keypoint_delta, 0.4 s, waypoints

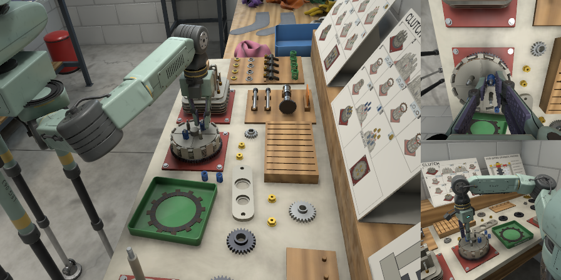R -78 588 861, 0 100 0, 99 0 -15, 19. Base. Camera 691, -6 61 79, 100 9 0

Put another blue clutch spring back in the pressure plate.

R500494500488499502512499498 B500500500
